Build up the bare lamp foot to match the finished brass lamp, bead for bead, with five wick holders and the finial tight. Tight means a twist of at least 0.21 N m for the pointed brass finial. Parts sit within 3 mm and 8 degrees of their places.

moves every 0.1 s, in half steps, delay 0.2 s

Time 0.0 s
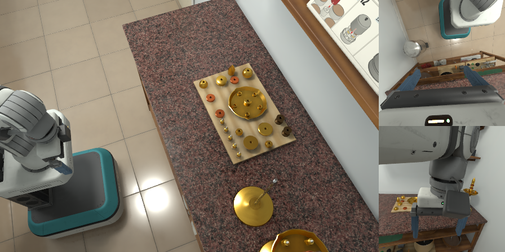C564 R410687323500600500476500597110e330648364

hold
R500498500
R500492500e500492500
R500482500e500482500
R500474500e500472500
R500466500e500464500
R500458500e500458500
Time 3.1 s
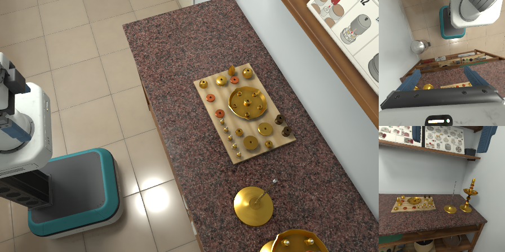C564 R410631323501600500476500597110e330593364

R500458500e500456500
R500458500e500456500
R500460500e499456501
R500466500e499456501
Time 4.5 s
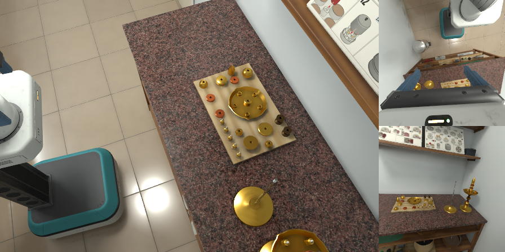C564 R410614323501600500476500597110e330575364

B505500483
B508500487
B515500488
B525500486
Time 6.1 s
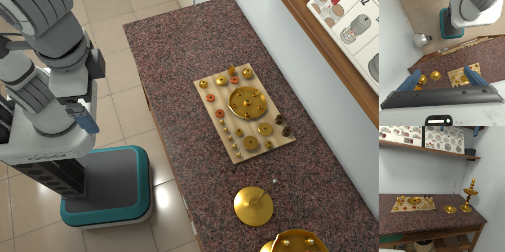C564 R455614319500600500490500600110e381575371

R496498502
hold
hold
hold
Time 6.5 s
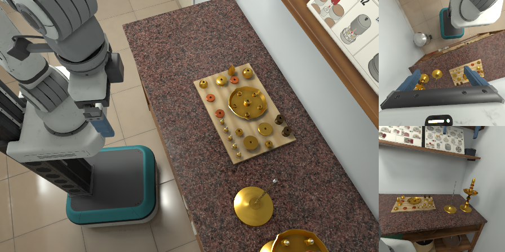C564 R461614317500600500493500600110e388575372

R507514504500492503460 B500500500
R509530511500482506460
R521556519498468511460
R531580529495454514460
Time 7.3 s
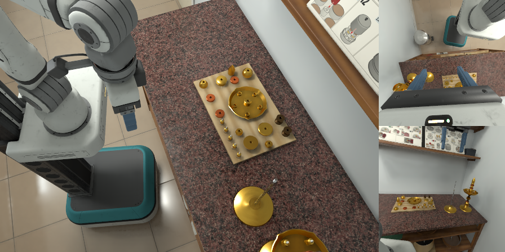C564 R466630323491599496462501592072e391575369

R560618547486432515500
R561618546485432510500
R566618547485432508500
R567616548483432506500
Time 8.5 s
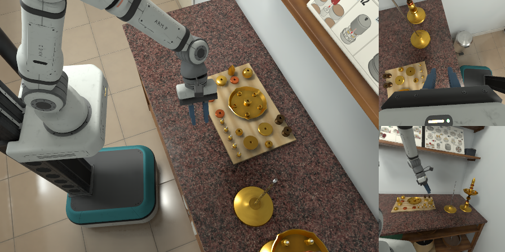C564 R507702352512586451403499474029e436585374

R571598550488444489500
R564590546490448488500
R554582539492456488500
R542574531495464490500
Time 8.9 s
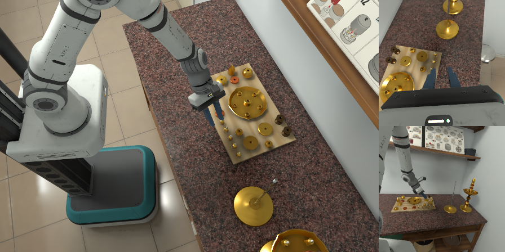C564 R522723364537580453422499437029e454597382

R528560520497474492500
R517544511498482493500
R509526502
R504514498
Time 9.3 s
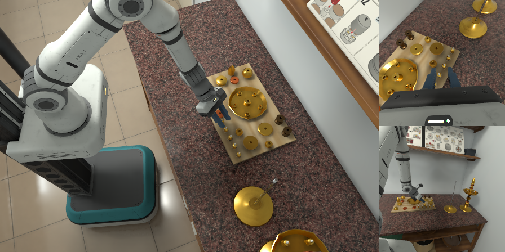C564 R531739370553575461441499419029e466609386

R501506499
hold
hold
hold
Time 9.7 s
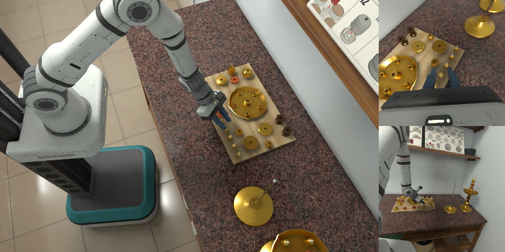C564 R532743371556574463444500417029e469613386

hold
R506502500
R511508500
R516520501
R513530501
R507538501
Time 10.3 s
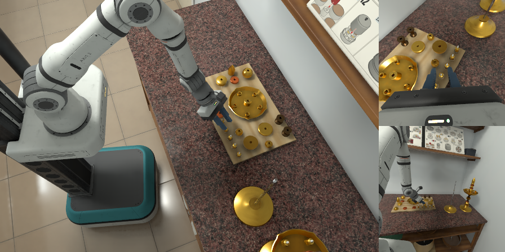C564 R533744371556574463444500417029e469614386

R503540500
R500532500
R500518500
R500506500
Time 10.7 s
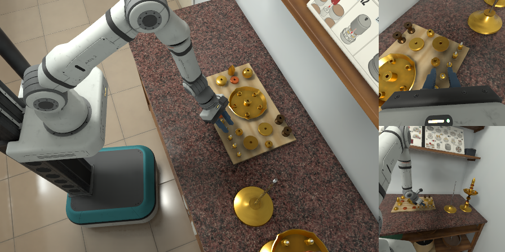C564 R535751371555574463444500417029e474620387

hold
R500500500
R500500500500500500478
hold
hold
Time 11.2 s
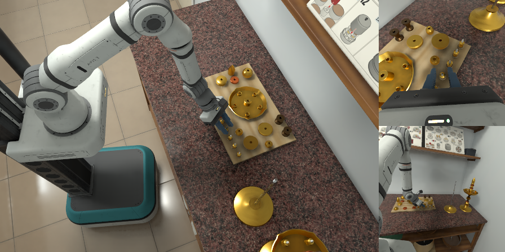C564 R535754371556574463444500417029e475622387

hold
hold
hold
hold
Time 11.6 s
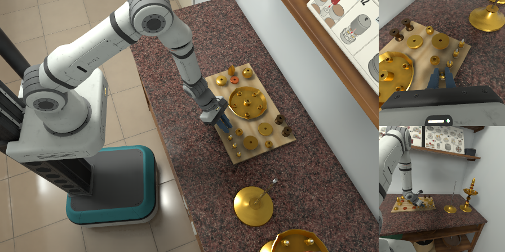C564 R535754371556574463444500417014e475622387

hold
R500492500
R500480500
R500462503
R503448508
R509438522
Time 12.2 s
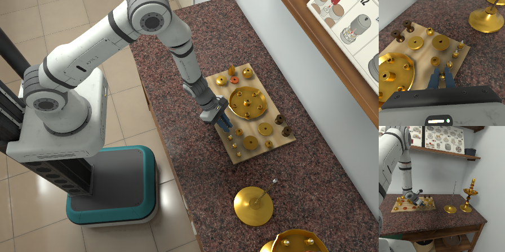C564 R535751371556574463444500417014e474621387

R516434539
R524442563
R533456582
R539476596
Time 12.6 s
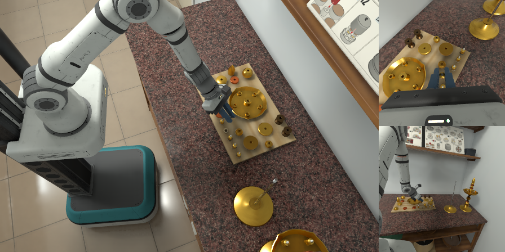C564 R537739377556574463444500417014e468612388

R542492602
R541508600
R538520595
R530534577
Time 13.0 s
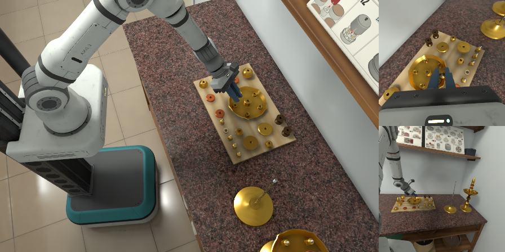C564 R545734396555574462444500417014e465613398

R524542560
R514546538
R508544521
R502536507
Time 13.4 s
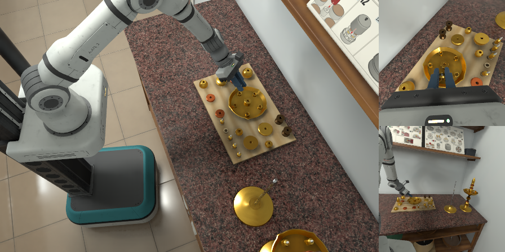C564 R551742411555574462444500417014e468623408

R500526500
R499514499
R500506500
hold
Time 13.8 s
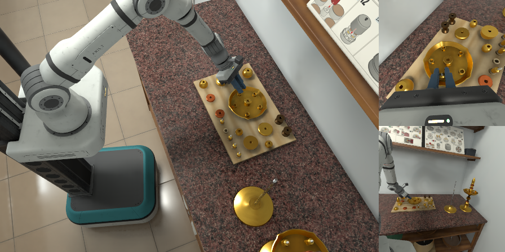C564 R552749413555574463444500417014e471629411

R500500500
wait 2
R500500500
R503504503
R503506503
R500508503
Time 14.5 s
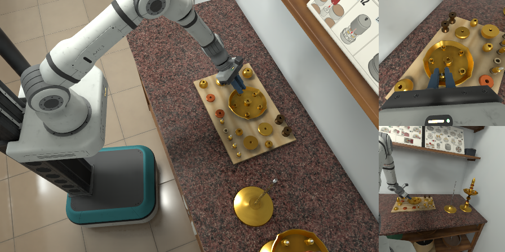C564 R552749413555574463444500417014e471630411

R499510501
R500512500
R500510500
R500508500
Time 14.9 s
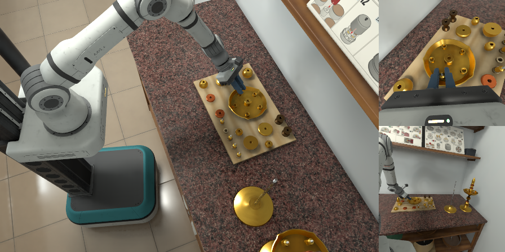C564 R552751414555574463444500417014e472632411

R500506500
hold
hold
R500500500
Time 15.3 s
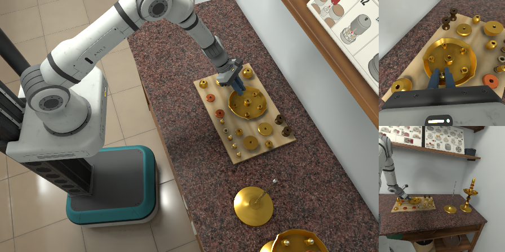C564 R552752414556574463444500417014e473633412

hold
hold
hold
R500500500500500500510
R500500500500500500509
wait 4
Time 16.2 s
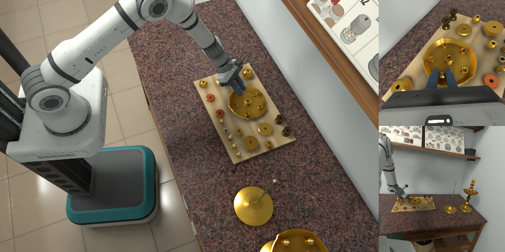C564 R552753414555574463444500417023e473633412

R500498500
R499492499
R497480497
R495462493
R488448483500500500507
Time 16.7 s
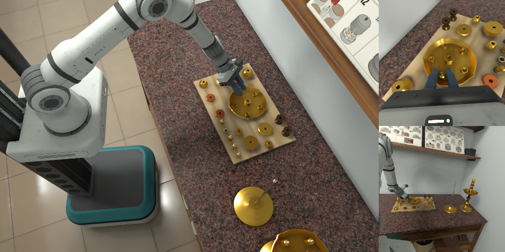C564 R552752414555574463444500417023e472633411

R477444465
R464448445
R452460425
R441476413
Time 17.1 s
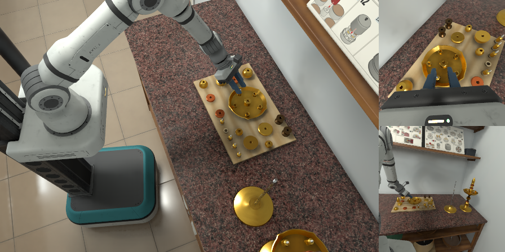C564 R549742409556574463444500417030e469624408

R437492409
R441506413
R452522425
R462532443
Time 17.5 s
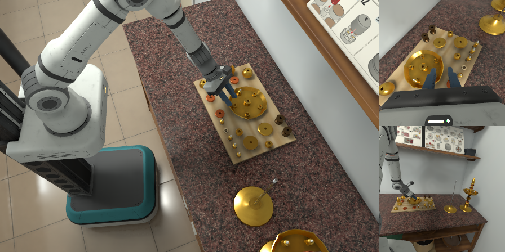C564 R537737391556574463444500417030e465613399

R476534464
R488530481
R494520492
R499510499
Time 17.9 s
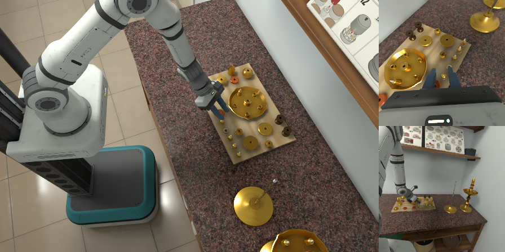C564 R530744381556574463444500417030e467613393

R500504500
hold
hold
hold
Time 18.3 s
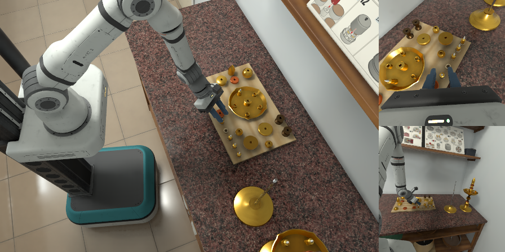C564 R530746380556574463444500417030e469615393

R501504499
R503508500
R506518500
R506524500
R504528498
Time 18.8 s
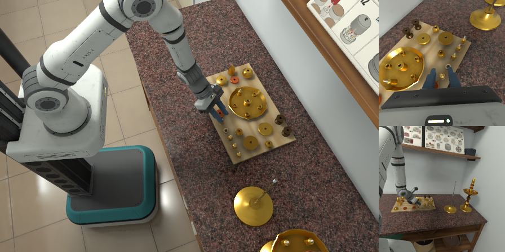C564 R530746380556574463444500417030e469616394

R503528500
R500520500
R500512500
R500504500
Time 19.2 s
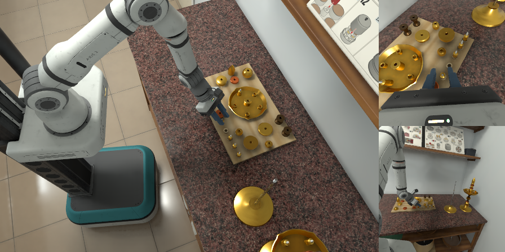C564 R532752380556574463444500417030e472620394

hold
hold
R500498500500500500477
hold
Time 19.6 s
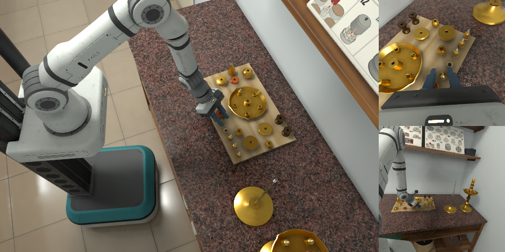C564 R531754380556574463444500417030e473622395

hold
hold
hold
hold
hold
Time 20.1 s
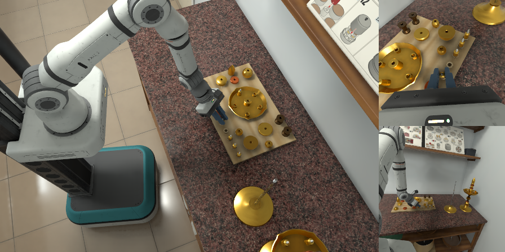C564 R532754380556574463444500417014e473622395

hold
R500492500
R500480500
R500462503
R505448507
R514440521
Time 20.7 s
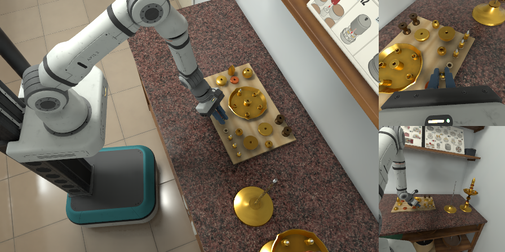C564 R532752380556574463444500417014e472620394

R527442536
R542458555
R551478566
R546508565
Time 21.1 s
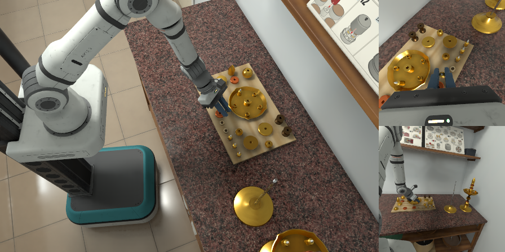C564 R534741384556574463444500417014e466613394

R540528554
R527540536
R515542519
R505536507
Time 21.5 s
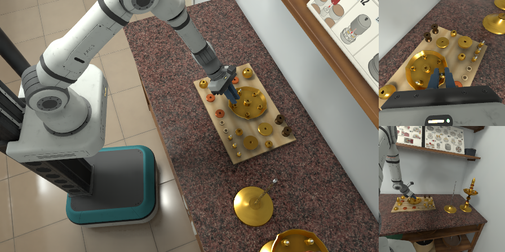C564 R543741397555574462444500417014e468618401

R501526501
R500516500
hold
hold
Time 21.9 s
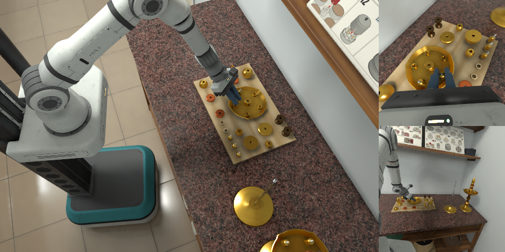C564 R546748399555574463444500417014e471624404

hold
R497502500
R499504501
R499506501
R500508500
